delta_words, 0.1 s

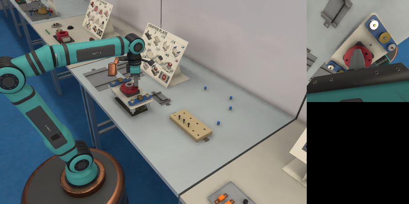R -95 708 1121, 0 100 1, 3 1 -100, 0. Base. Camera 1700, 0 59 80, 100 1 0

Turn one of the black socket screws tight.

R down 6 away 1 tipnear 1 ccw 12 B500500500
